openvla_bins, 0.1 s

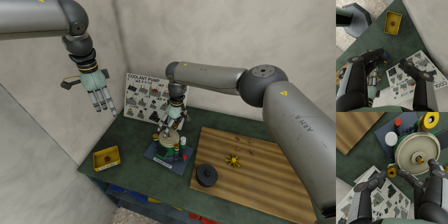R 36 64 768, -1 71 70, -78 44 -45, 18, tips 0 -19 145, 23 84 142, 0 17 147, -23 88 140. L -260 -37 594, 0 71 71, -51 -61 61, 35, tips 0 27 145, 23 -26 146, 0 -26 146, -23 -103 129. Base. Head -1 45. Camera 1619, 0 -70 -71

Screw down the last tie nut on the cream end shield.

128 127 128 128 157 158 7 128 128 128 128 127 128 128 128 128 128 126 130 128 128 128 128 128 128 71 128 128 128 128 128 128 128 128 128 128 128 128 128 128 128 128 128
